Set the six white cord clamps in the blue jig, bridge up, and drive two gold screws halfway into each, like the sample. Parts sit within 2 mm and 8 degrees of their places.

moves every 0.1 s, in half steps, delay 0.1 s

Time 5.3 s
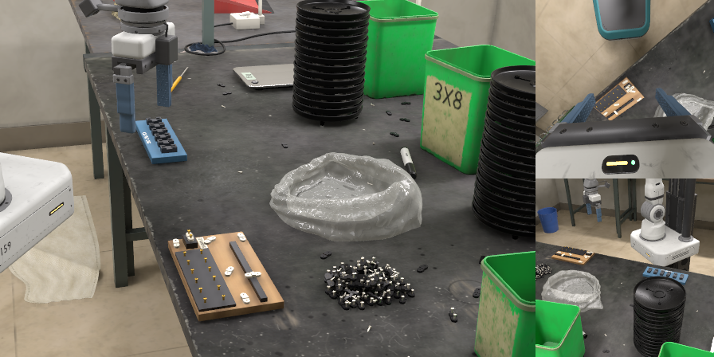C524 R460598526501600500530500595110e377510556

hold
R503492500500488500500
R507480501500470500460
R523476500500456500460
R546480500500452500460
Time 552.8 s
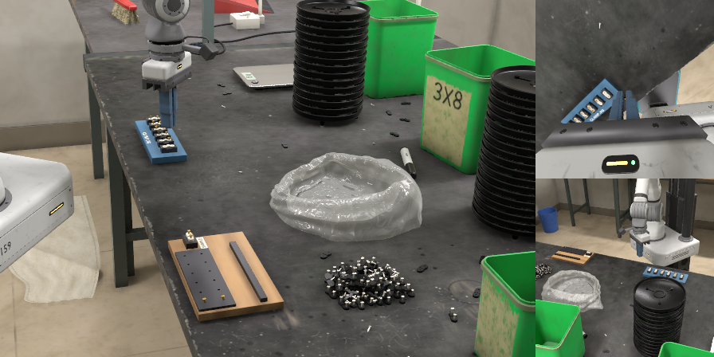C524 R457630606501600499478500402004e395514570

R483524571502436501500
R488524554502434501500
R491524541502438501500
R494524524502452501500
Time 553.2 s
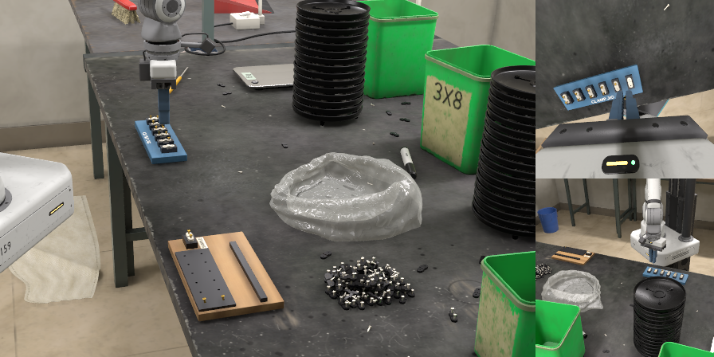C524 R454635620500600499526499403004e399516577

R497518510500468500500
R499510504500484500500
hold
hold
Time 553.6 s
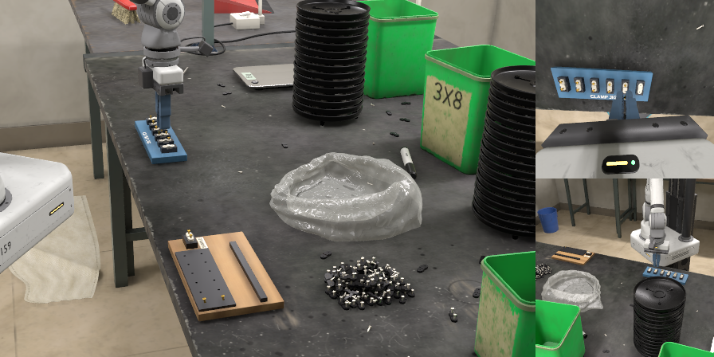C524 R453638622500600500545500411004e401516579

hold
R501506498500500500490
R501512498
R500514500
R500514500
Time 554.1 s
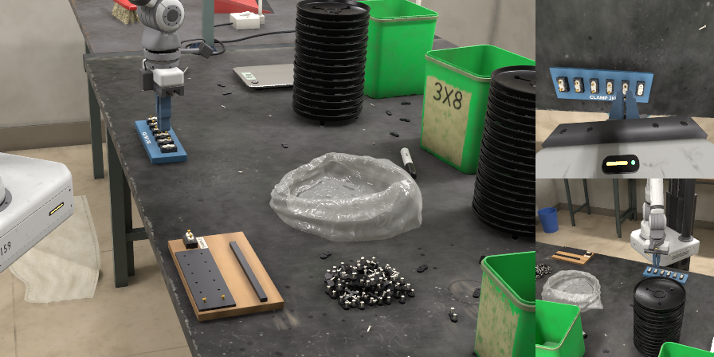C524 R453640622500600500545500411004e402517580

R500512500
R500508500
R498506499
R500506500
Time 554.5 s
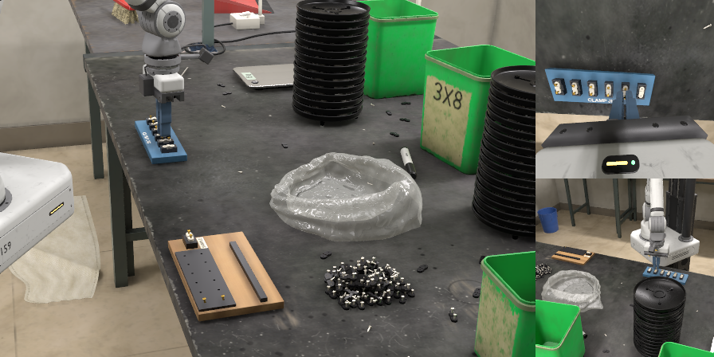C524 R453642622500600500545500411004e403518581

R500504500
hold
R500502500
R500504500
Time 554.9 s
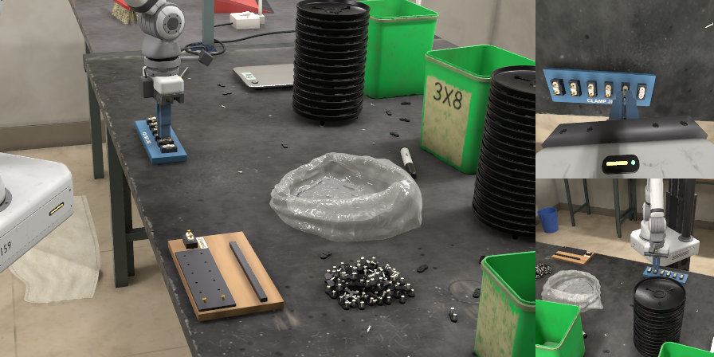C524 R453643622500600500545500411004e403518581

hold
hold
R501504498500546500500
R501504496500592500500
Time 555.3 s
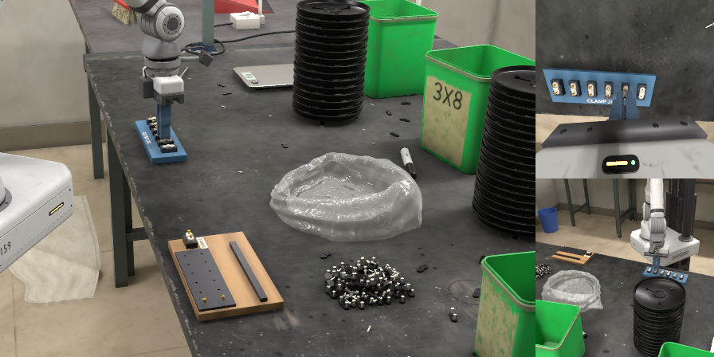C524 R453643622500600500542500409004e403518581

R501504496500612500500
R498504496498614499500
R498504496498616499500
R498504496500616500500
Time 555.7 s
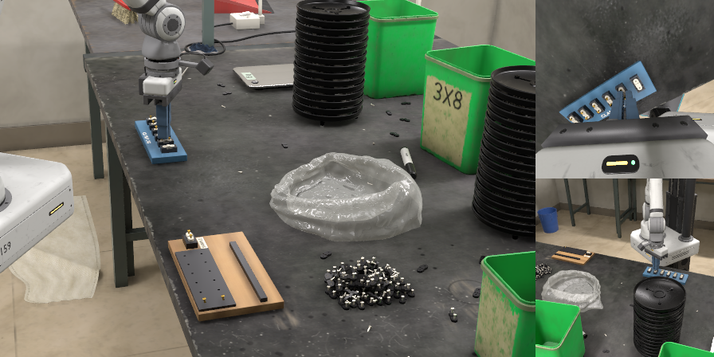C524 R453643621500600500464500407004e403518581

R497504498500616500500
R497504498500616500500
R496504499500616500500
R496504499500616500500
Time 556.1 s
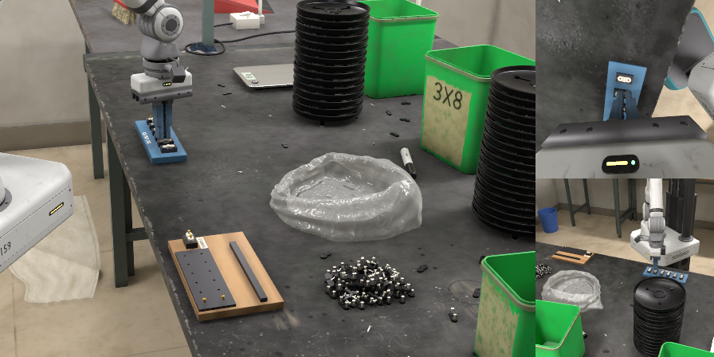C524 R453643621500600500407500464004e403517580

R496504499500616500500
R494504501500616500500
R496504502499616502500
R496504502499614502500
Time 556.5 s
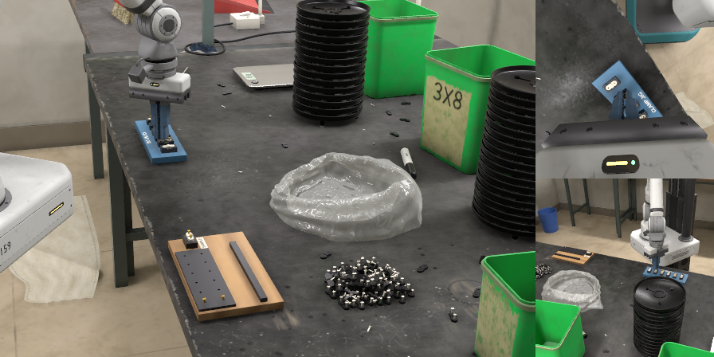C524 R452643621501600500411500545004e402517580

R498504503500614500500
R498504503500616500500
R499504504500616500500
R499504504500616500500
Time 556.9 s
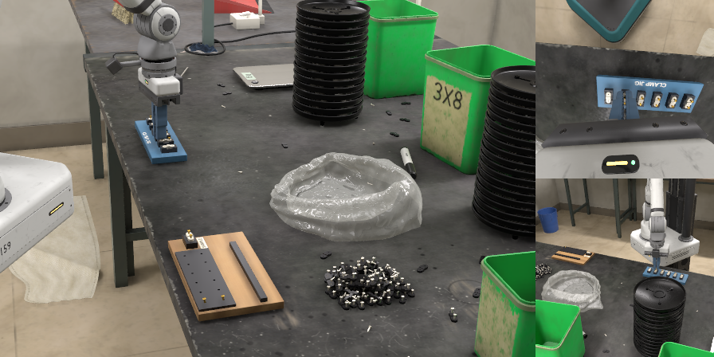C524 R451643621500600500474500596004e402517580

R501504506500616500500
R502504504500616500500
R502504504500616500500
R503504502500616500500
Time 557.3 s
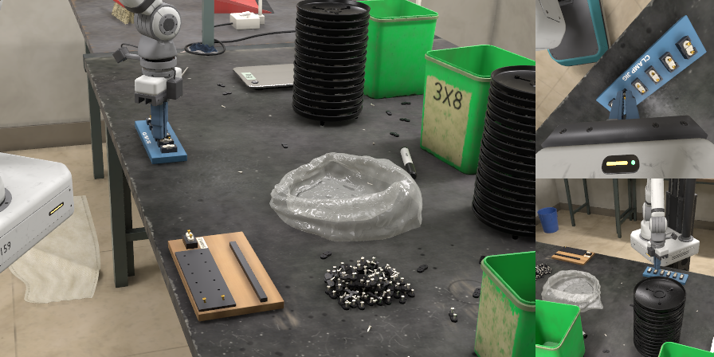C524 R451643622500600500554500584004e403517581

R503504502498614499500
R504504501498614499500
R504504501500616497500
R506504499501616498500
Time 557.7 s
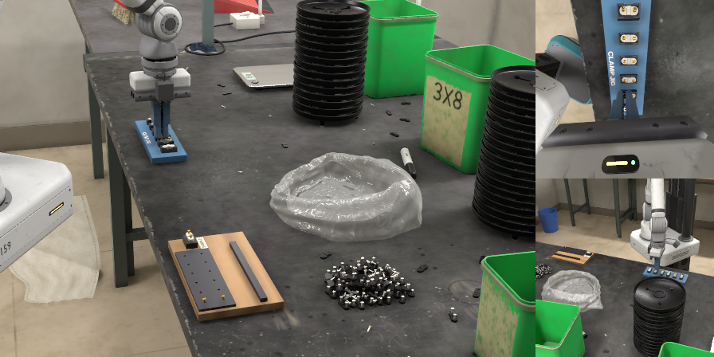C524 R452643623500600500599500517004e403518581

R504504498500616500500
R504504498500608500500
R504504498498570499500
R501504498
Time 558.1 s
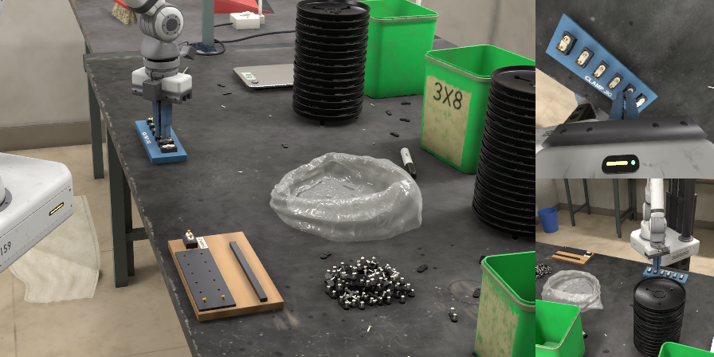C524 R453643623500600501582500443004e403518581

hold
R501504498500502500500
hold
hold
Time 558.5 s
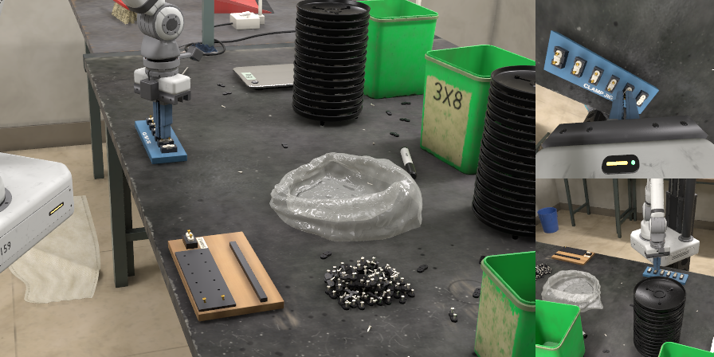C524 R453643623500600500579500438004e403518581

R500500500
R500498500
hold
R500498500500500500510
R500498500500500500506
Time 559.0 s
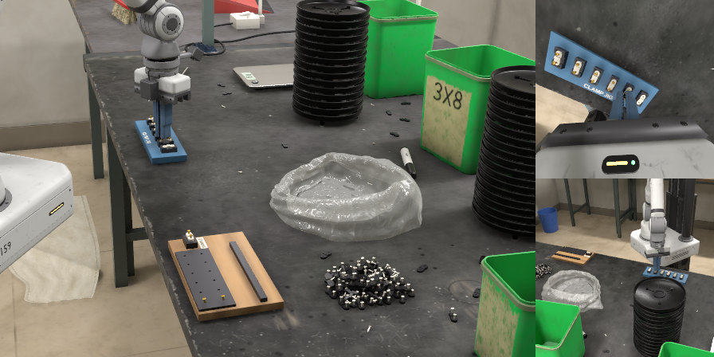C524 R453643623500600500579500438004e403518581

hold
hold
R500500500500492500500
R498500499500450500500
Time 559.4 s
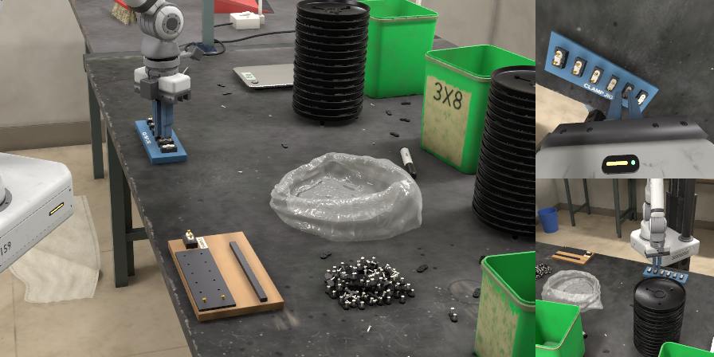C524 R453643623500600500579500439009e403518581

R497500498500406500500
R497500498500384500500
R497498498500380500500
R500498497502380501500
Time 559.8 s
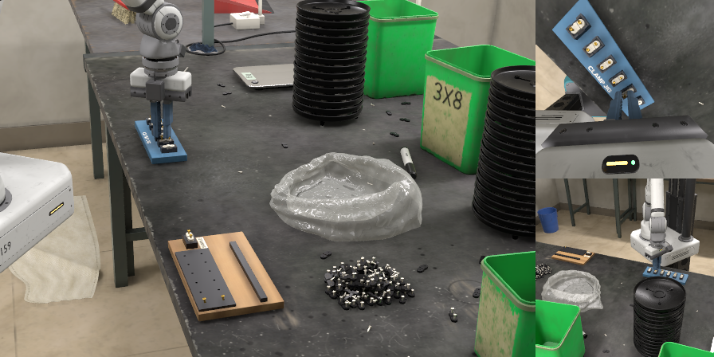C524 R452643622500600500600500501009e402517581

R500500497502380501500
R501500498500378500500
R500500500500378500500
R500500500500380500500
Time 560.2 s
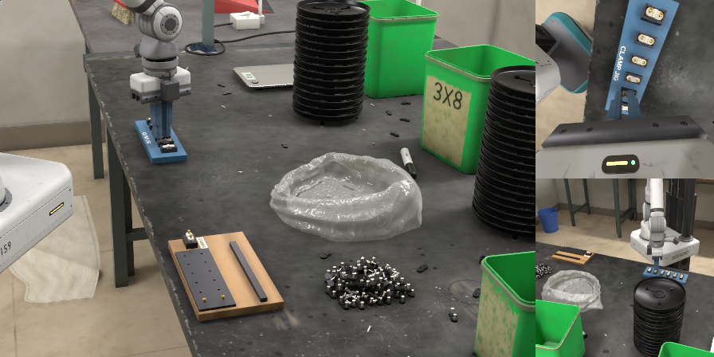C524 R452643622500600500562500578009e402517580

R500500500500380500500
R500500500499378502500
R498500499499378502500
R500500500500380500500
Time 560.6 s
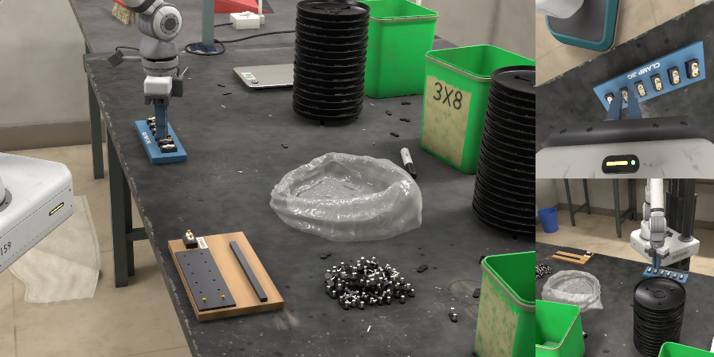C524 R452643622500600500479500598009e403517581

R500498500502380501500
R500500500502380501500
R500500500500378500500
R500500500500378500500
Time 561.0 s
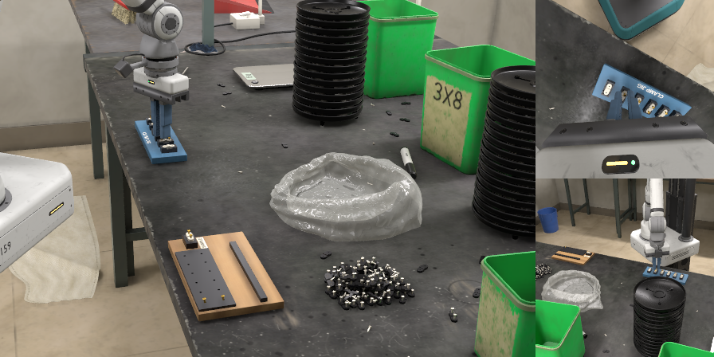C524 R452643622500600500411500546009e403517581

R500500500500380500500
R500500500500380500500
R500500500500386500500
R500500500500428500500
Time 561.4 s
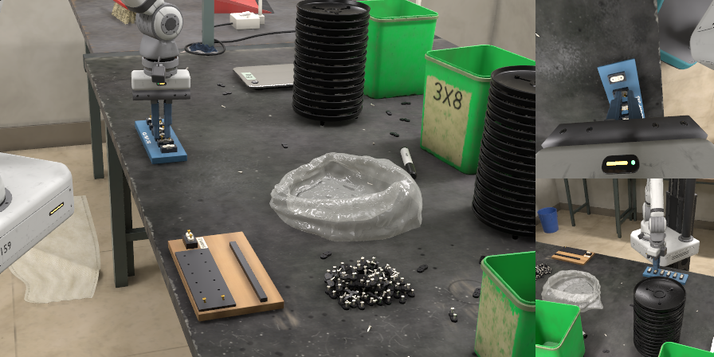C524 R452643622500600500408500461009e403517581

R500500500500474500500
R500498500500496500500
hold
hold
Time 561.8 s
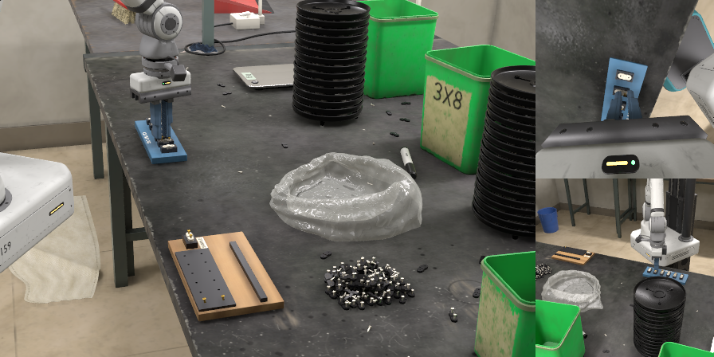C524 R452643622500600500418500442009e403517581

R500500500500452500500
R500500500502402501500
R500500500502380501500
R500502500500380500500
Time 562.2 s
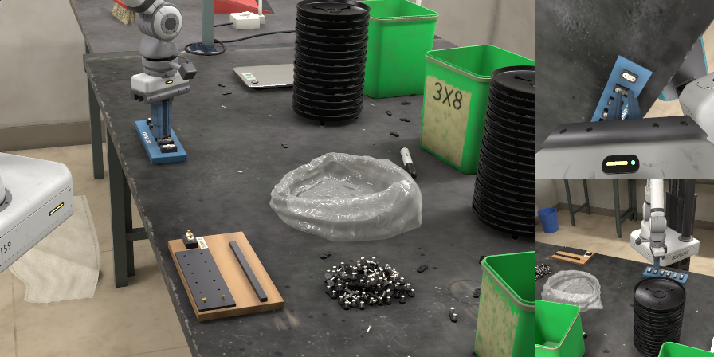C524 R452643622500600500452500412009e403517581

R500502500500380500500
R500500500500386500500
R500500500500416500500
R498500499500452500500
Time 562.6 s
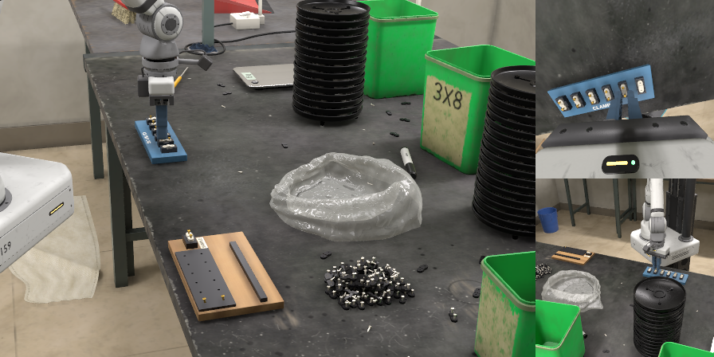C524 R452643622500600500532500405009e403517581

R500500500500480500500
hold
R500500500
hold
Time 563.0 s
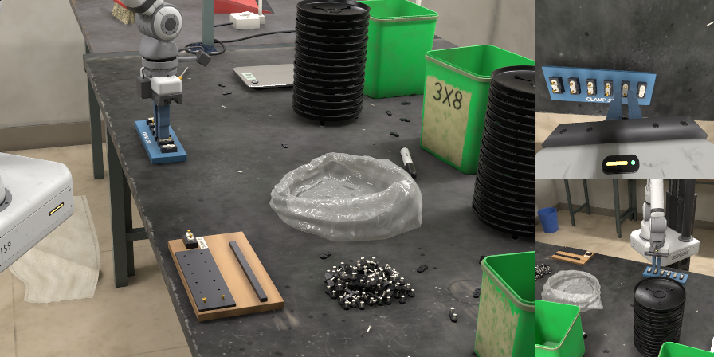C524 R452643622500600500545500411009e403517581

R500500500502500501490
hold
R500500500500500500500
hold
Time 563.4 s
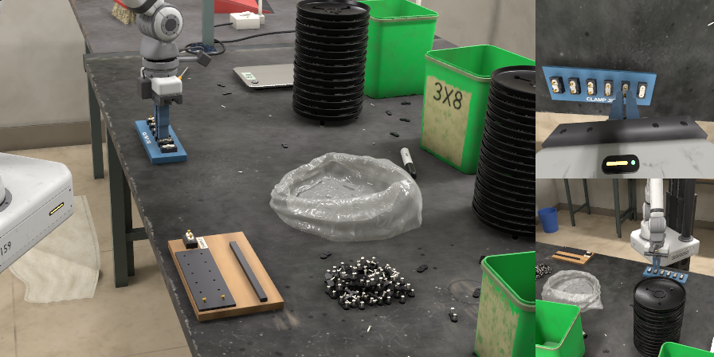C524 R452643622500600500546500411004e403518581

hold
R500502500
R500504500500508500500
R500504500500546500500
R500504500500588500500
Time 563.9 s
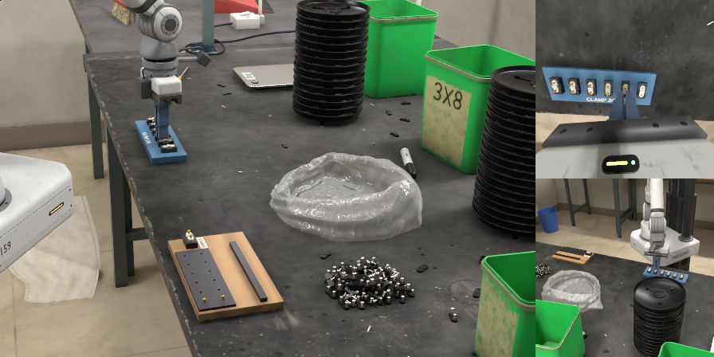C524 R452643622500600500540500408003e403518581

R500504500500610500500
R500504500500616500500
R500504500500616500500
R500504500500616500500
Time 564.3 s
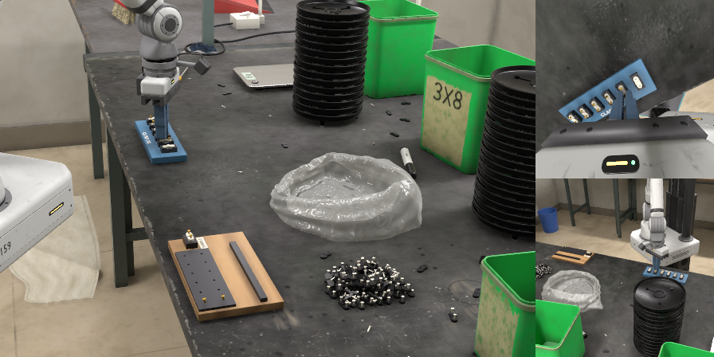C524 R452643622500600500464501407003e403517581

R500504500499616502500
R500504500499616502500
R500504500500616500500
R500504500498614499500
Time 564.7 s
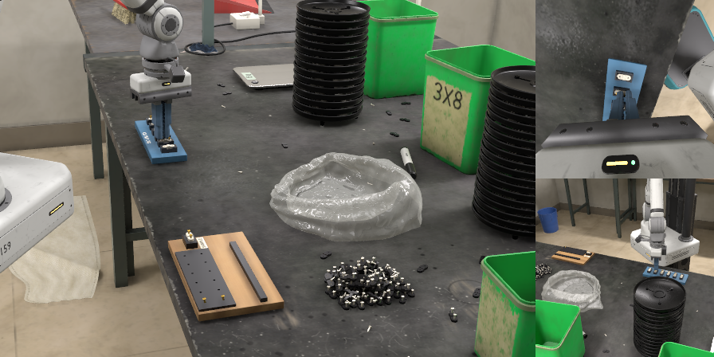C524 R452643622500600500407500464003e403518581

R500504500500614500500
R500504500500616500500
R500504500500616500500
R500504500499616502500
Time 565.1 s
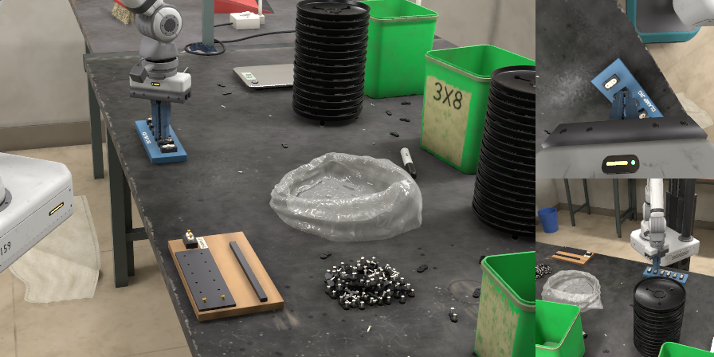C524 R452643622500600500411500545003e403517581

R500504500500616500500
R500504500500616500500
R500504500500616500500
R500504500500616500500
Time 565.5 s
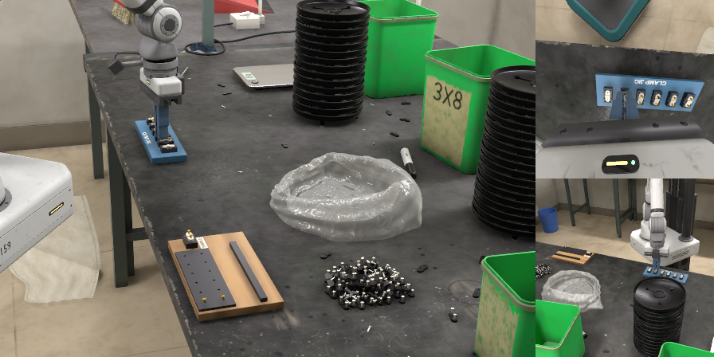C524 R452643622500600500473500596003e403518581

R501504498500614500500
R501504498500614500500
R501504498499616502500
R501504498497616500500
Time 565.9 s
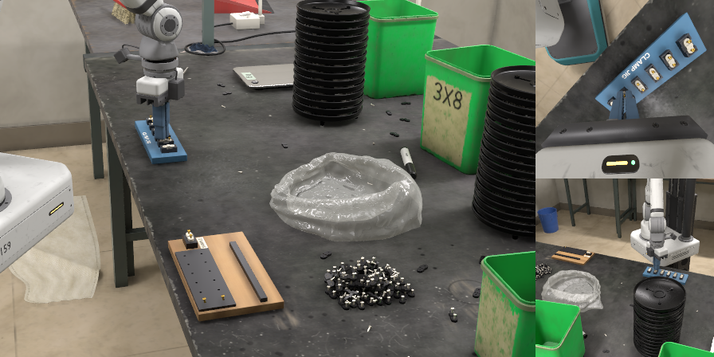C524 R452643622500600501553499585003e403518581

R500504500498616499500
R500504500498616499500
R500504500500616500500
R500504500500616500500
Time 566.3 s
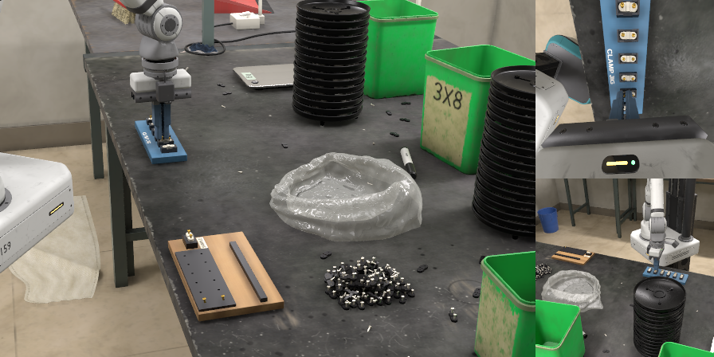C524 R452643622500600500599500517003e403518581

R498504499500616500500
R498504499500608500500
R500504497500568500500
R500504497499526502500
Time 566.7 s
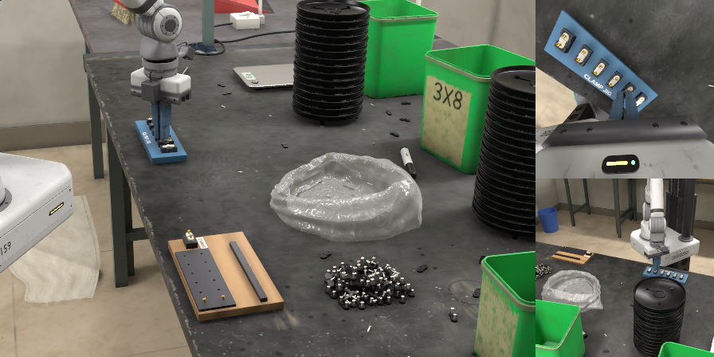C524 R452643622500600501582500443003e403518581

R498504499499506502500
hold
hold
R498500499
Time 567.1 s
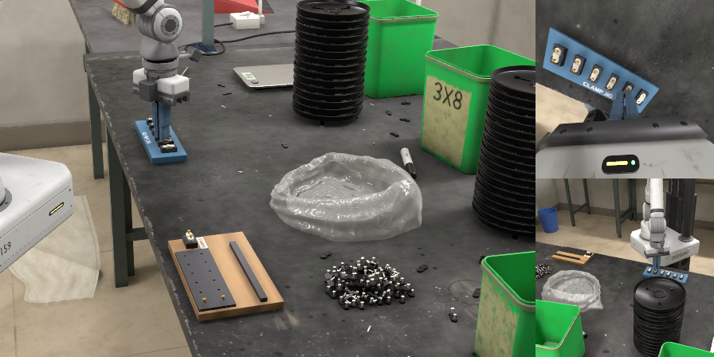C524 R452643622500600500579500439003e403518581

R498496499
hold
R501498498500500500510
R501500498500500500506
hold
